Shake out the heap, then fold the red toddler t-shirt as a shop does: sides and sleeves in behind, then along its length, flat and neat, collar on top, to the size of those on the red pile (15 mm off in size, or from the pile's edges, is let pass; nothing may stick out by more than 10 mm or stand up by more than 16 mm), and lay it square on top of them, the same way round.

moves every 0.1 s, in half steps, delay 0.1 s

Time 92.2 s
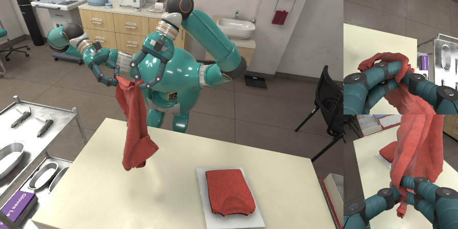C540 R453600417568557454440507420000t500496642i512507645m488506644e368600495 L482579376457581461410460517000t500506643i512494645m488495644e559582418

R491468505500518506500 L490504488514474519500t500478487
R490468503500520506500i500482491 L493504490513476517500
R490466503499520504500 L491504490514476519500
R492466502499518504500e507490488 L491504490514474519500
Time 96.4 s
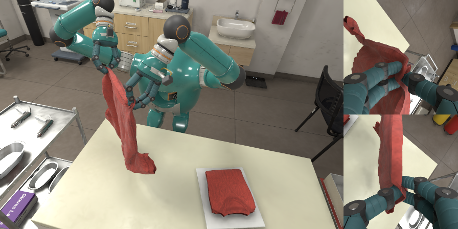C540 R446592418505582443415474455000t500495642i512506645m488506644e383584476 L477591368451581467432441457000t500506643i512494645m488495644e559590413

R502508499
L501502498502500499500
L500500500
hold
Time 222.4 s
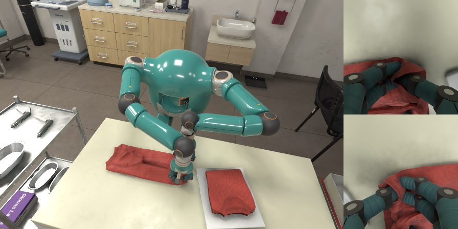C540 R520692372502599510403500522000t500493642i512506643m488506644e463630417 L524693396498600491590498457000t500505641i512493644m488493644e599630396

R496478499i500485493 L498474501i500517492
R496472501 L498470501
R498472501m500484492 L498470501
R496472499i500484493 L496472501
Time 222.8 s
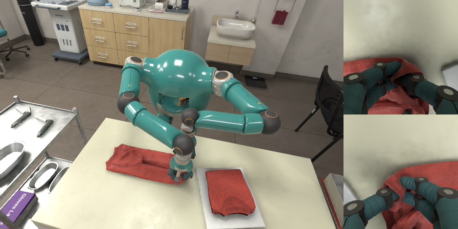C540 R519688372502599510403500522000t500494642i512507643m488506644e462628417 L524688396498600491590498457000t500505641i512493644m488493645e599628396

R491472498 L494472502
R490472501t500521488 L490472503
R490472503t500521487 L488472503
R488472501 L488474503
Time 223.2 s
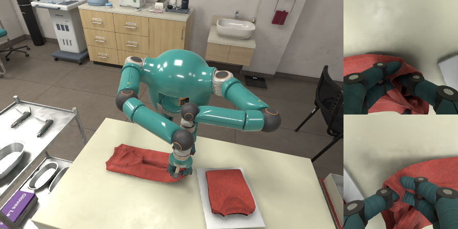C540 R517682372502599510403500522000t500494643i512506644m488506644e461625417 L523682396498600491590498457000t500505641i512493644m488493645e598624396

R490482501m500483492 L490482503
R496494501
hold
Rt500522487i500484492
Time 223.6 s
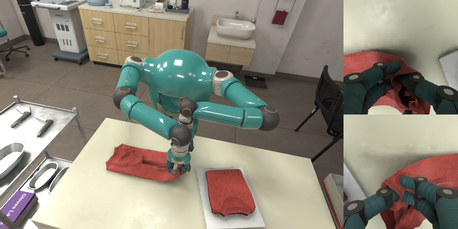C540 R516678373502599510403500522000t500494643i512506644m488506644e459623417 L521678397498600491590498457000t500505641i512493644m488493645e596623395

hold
R500500500 L500500500
R492488502499500498500m500483491 L494488502499502498500
R482472503 L484472502
R474464503499500496500 L474464505499504496500
R473464506499500496500 L473466508501504496500
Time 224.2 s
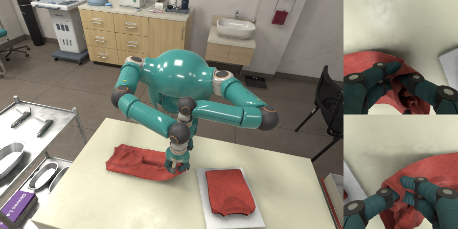C540 R514675373503599510403501522000t500494643i512506644m488506645e456621417 L519675397499600491590497456000t500505641i512493644m488493645e594621395

R473466506499500496500 L473468506501504496500
R473468506499500496500 L473468506499504496500
R469472507501502496500 L471470508499504496500
R467474507501502496500 L469474509498502494500e458468499
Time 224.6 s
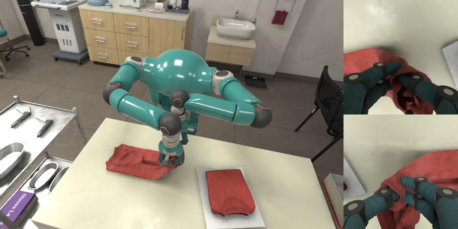C540 R508667374506599509403504522000t500494643i512506644m488506645e448617418 L513668398502600491588494453000t500505641i512493644m488493645e585617393

R466476505500500494500 L467476507498502494500e457456504
R465476508500500494500 L465476508498500494500e452460505
R463478508500500494500 L461478509498500494500e450466506
R461480509498500494500 L462480511498500492500e449460510
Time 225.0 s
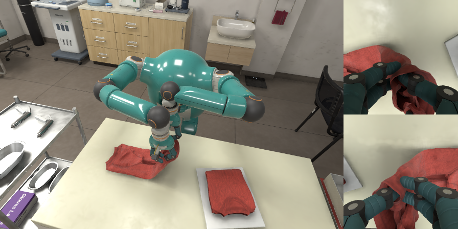C540 R500662376510599509403508523000t500494643i512506644m488506645e439616420 L506662400506599490587490452000t500505641i512493644m488493645e575610394

R459482510498500492500 L462484511496500493500e450456514
R459488510500500492500 L460488511496500495500e449454519
R459490508500500494500 L459488510498500494500e445466518
R459492508500500494500 L459490510498500494500e445474518
